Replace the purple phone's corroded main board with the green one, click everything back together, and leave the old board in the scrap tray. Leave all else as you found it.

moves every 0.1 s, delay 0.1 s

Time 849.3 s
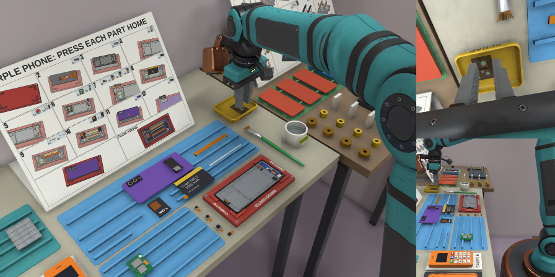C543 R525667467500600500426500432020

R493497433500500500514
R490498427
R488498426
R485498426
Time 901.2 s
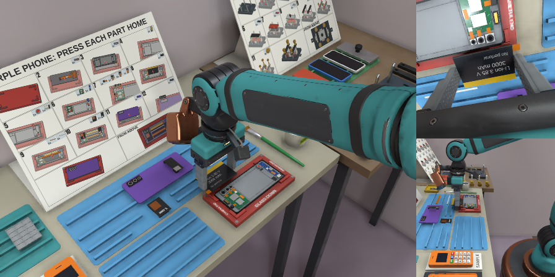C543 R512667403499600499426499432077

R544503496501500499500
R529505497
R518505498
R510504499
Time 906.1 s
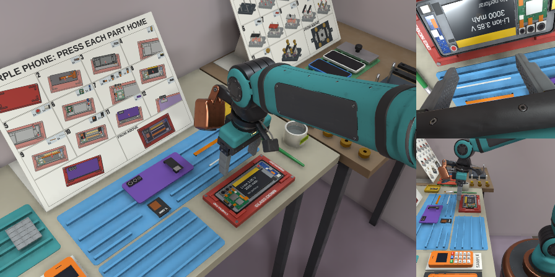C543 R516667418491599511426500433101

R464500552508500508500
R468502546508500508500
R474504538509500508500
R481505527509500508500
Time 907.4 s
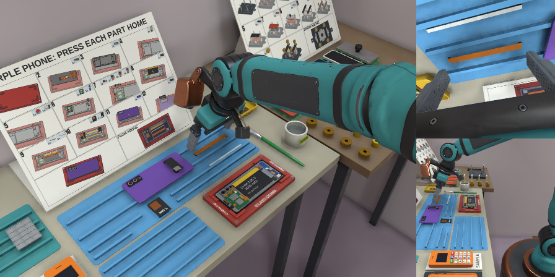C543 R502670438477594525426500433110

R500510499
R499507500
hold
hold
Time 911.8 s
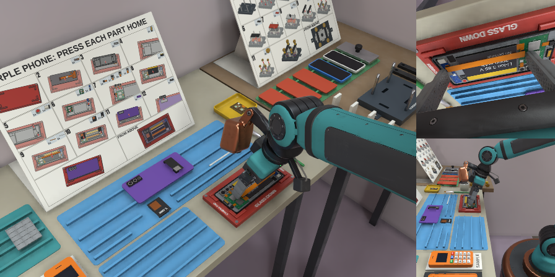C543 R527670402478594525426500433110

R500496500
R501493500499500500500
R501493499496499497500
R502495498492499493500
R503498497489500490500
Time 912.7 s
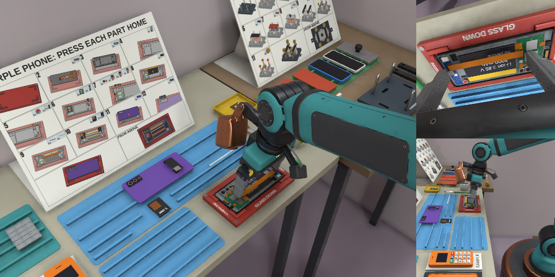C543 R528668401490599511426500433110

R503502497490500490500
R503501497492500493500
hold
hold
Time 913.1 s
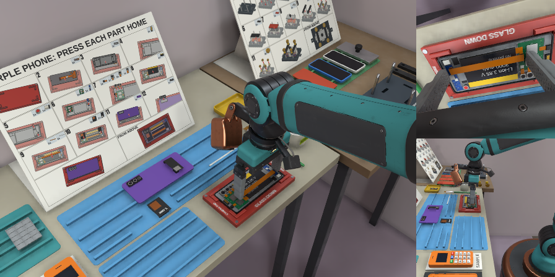C543 R529669401499600501426500433110

R500499499499500500460
R500499499500500500460
R500499500500500500460
R501499499500500500467
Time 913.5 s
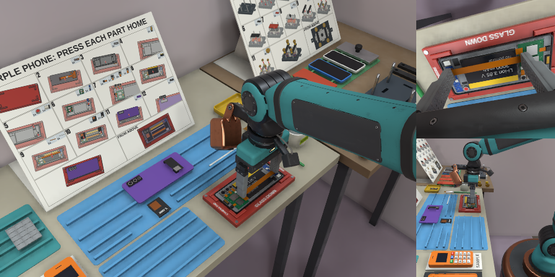C543 R529669400500600500426500433074

hold
hold
R500500499
R500503499
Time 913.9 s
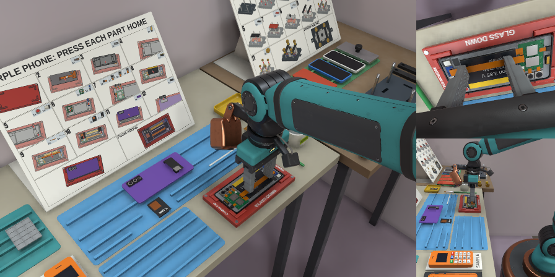C543 R529669400500600500426500433052

R500506499
R500510499
R501513499
hold
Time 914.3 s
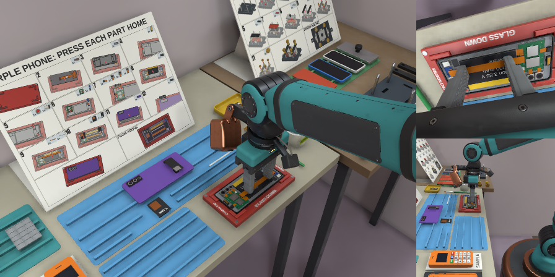C543 R529670400500600500426500433052

hold
R501506499
R501501499
R501500499
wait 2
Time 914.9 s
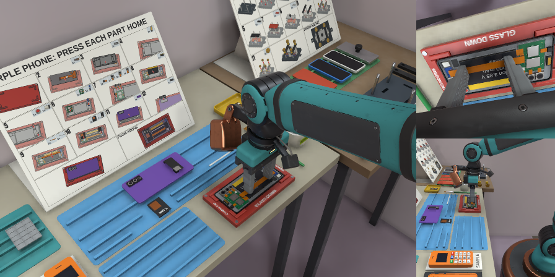C543 R529670400500600500426500433052

hold
R500496500501500500500
R499493502501500501500
R494490509502500502500
R488490518503500503500
R479492531504500504500
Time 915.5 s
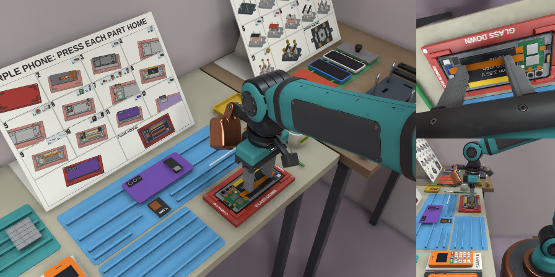C543 R529669401499600501426500433052

R472494542505500504540
R467496550505500504540
R466499552505500504540
R469502546505500505533
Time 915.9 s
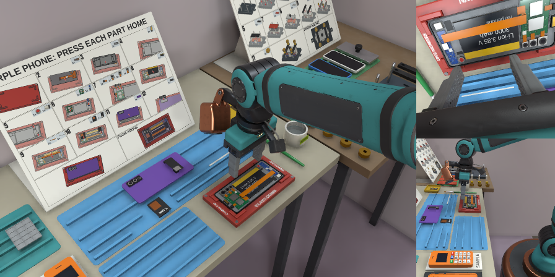C543 R520667415495600506426500433088

R474504538505500505500
R482506527505500505500
R488507517505500504500
R494505509
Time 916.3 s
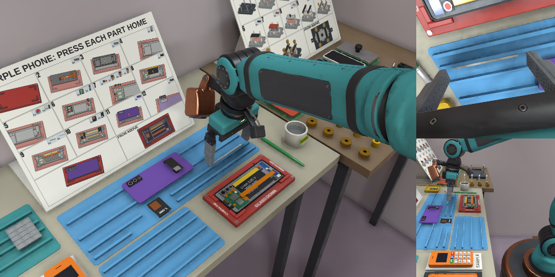C543 R512668427490599510426500433110

hold
hold
hold
hold
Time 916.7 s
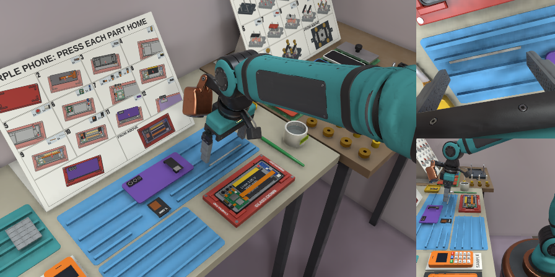C543 R511670428489599513426500433110

R501503499
R501507498
R500510498
R500510499
R500507499
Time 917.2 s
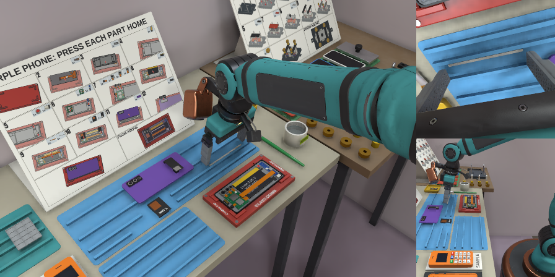C543 R511672428489599513426500433110

R500505499
hold
R500500499
hold
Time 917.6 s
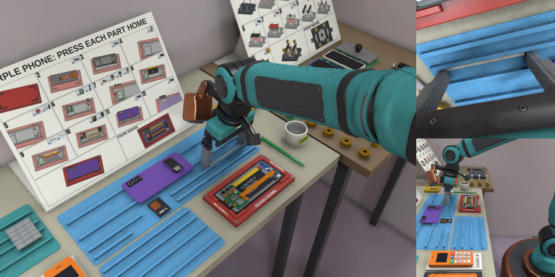C543 R511674428489599513426500433110

R500499499500500501497
hold
hold
R501498499500500500497
hold
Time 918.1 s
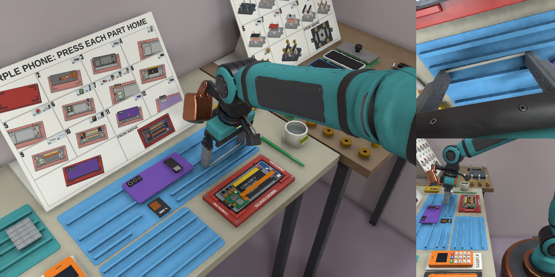C543 R511674428488599513426500433107

hold
R500499499500500500496
R500499499500500500509
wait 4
R501495499
R501491498
R504486494
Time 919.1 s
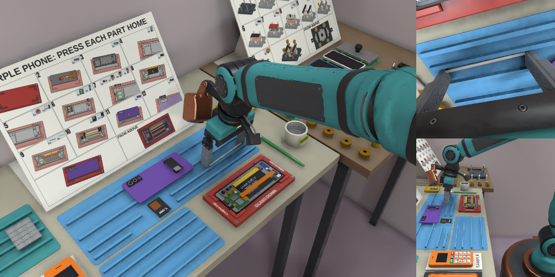C543 R511673429488599512426500433107

R507482487
R516481473
R524483461
R529488452500499500500
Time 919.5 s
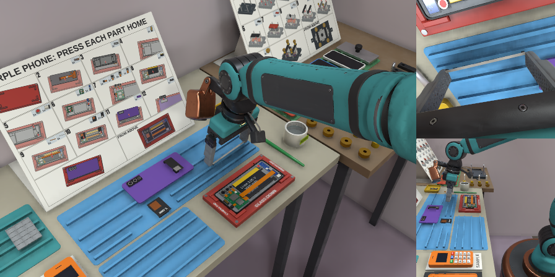C543 R514668422488598513426500433107

R529494451
R525499458
R519502468
R513503479
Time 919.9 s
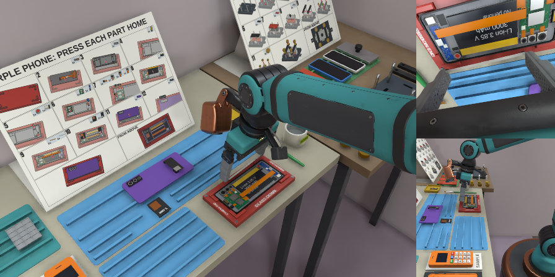C543 R522667409488598513427500432107

R508504487
R505503493
R503501496
hold
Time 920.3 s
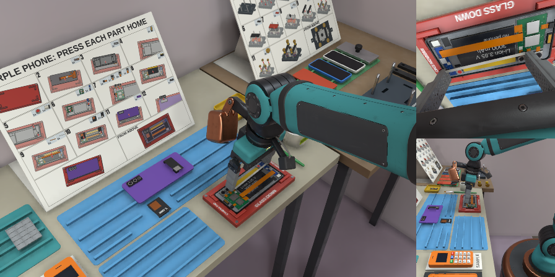C543 R524668406488599512427500432107

hold
hold
R500501499
R500503499
R500504499
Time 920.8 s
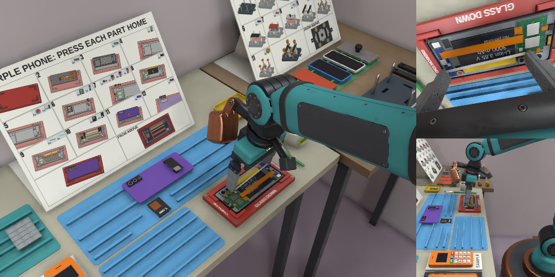C543 R524669406488599512427500432107

R501503499
hold
R501500500500500500510
hold
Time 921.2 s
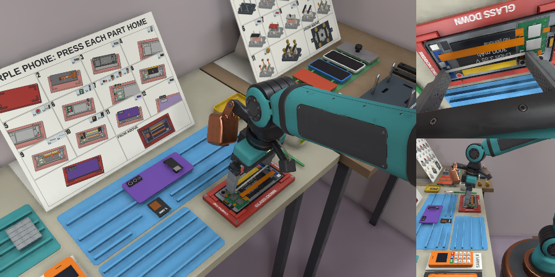C543 R524670406488599512427500432108

hold
R501496499
R501493499
R502493497497500496500
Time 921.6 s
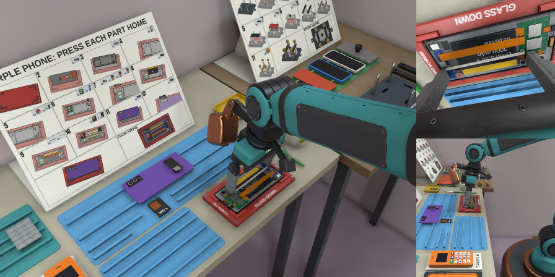C543 R524669406488599512427500432110

R503495496493500493500
R504499495490500490500
R504501496490501490500
R504502496492501493500
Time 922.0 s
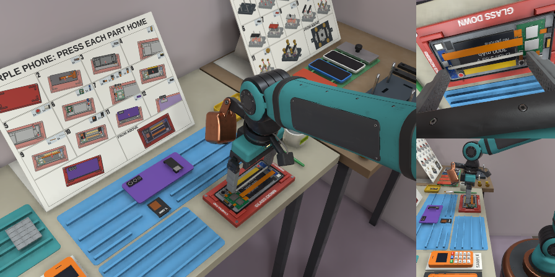C543 R525669405496600504426500432110

hold
hold
R501499499499500499460
R500499499500500500460
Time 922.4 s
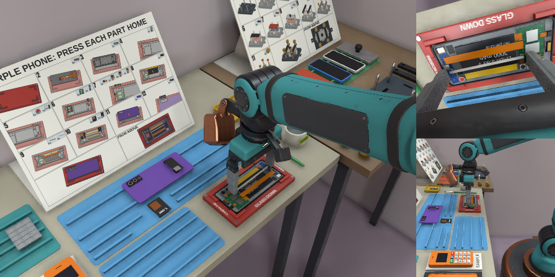C543 R526669404500600500426500433108

R500499499500500500460
R500499499500500500476
hold
hold
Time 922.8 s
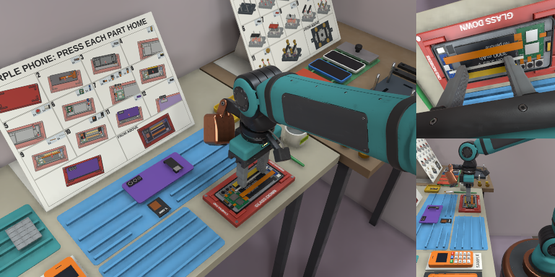C543 R526669404500600500426500433052

hold
R501502499
R501506499
R501510499
R500512499
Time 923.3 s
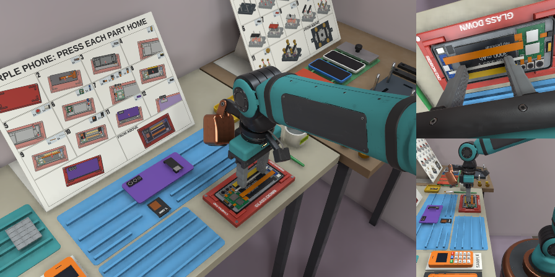C543 R526670404500600500426500433052

R500513499
R501511499
R501506499500500500500
R501501499
R501500499
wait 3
R499496499
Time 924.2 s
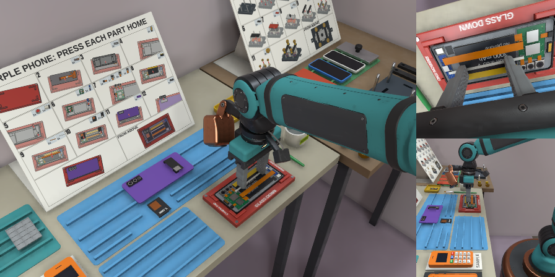C543 R526670404500600500426500433052

R496493497
R484490494
R471490489
R455492483
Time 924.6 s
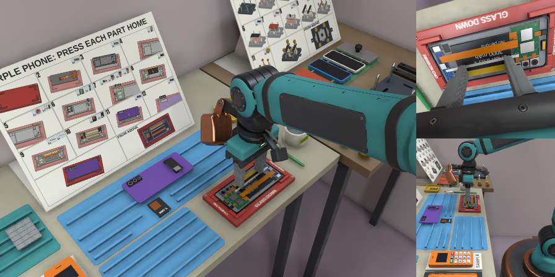C543 R522668403500600500426500433052

R442494478500500500490
R434495475
R431497474
R430499474
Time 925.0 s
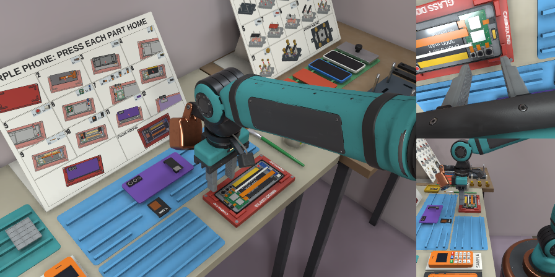C543 R503667397501600500426501433042

R430501474
R436503476
R445505479
R460506484
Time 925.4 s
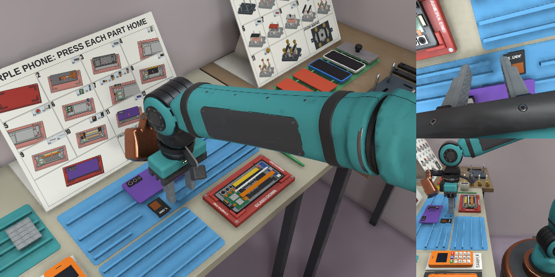C543 R483668390501600500426501433042

R473507489
R485505494
hold
hold
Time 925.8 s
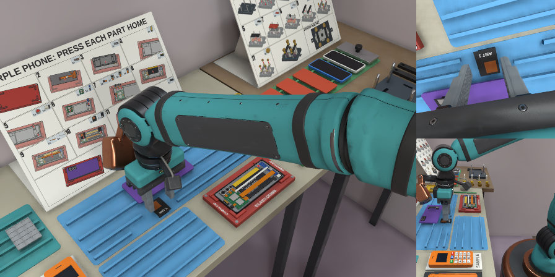C543 R476670387501600500426501433042

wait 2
R501503500
R501507500
R500510500
R500510499
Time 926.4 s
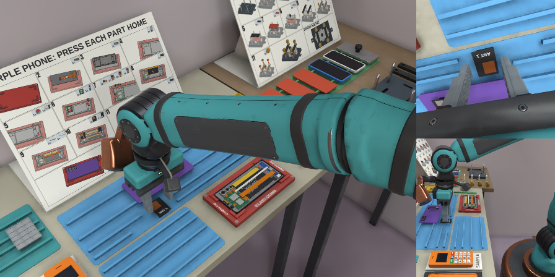C543 R476671387500600500426500433042

R500507499
R501505499
hold
hold
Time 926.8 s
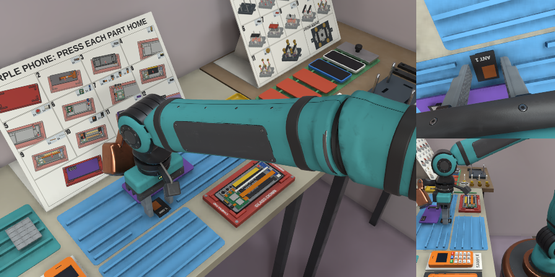C543 R475674387500600500426500433042

hold
R500499500500500500497
hold
R500499500500500500497
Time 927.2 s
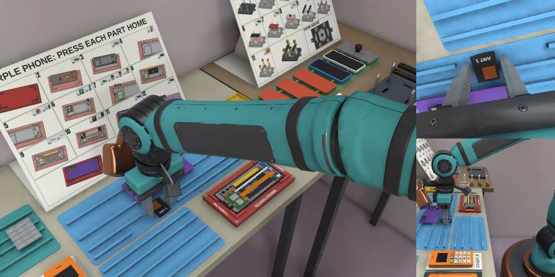C543 R475674387500600500426500433039

R501499499500500500497
R501499499500500500497
R501498499500500500497
R500498499500500500497
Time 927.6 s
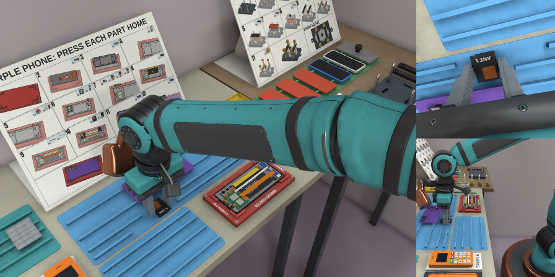C543 R475674387500600500426500433033

R500499499500500500497
hold
R501499500
R501499500500500500497
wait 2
R501495499
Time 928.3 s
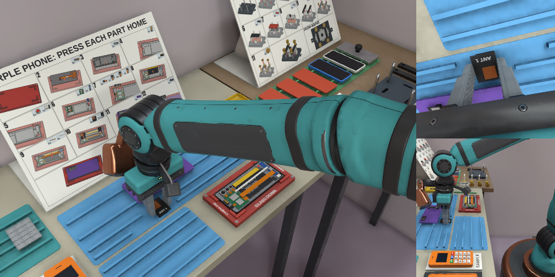C543 R475674387500600500426500433032

R502491499
R509486500
R518483501
R536482502
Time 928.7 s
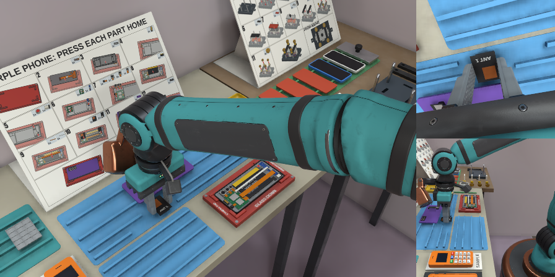C543 R477671387500600500426500433032

R552484503
R564488504
R570492505
R569496505
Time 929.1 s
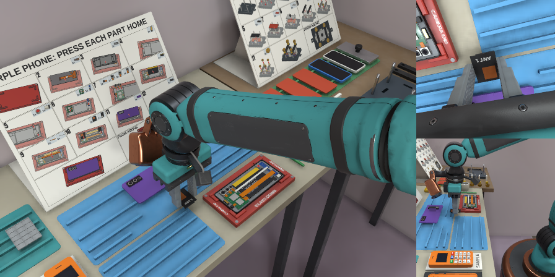C543 R494667388500600500426500433032

R566499505
R555502503
R542503503
R528504501
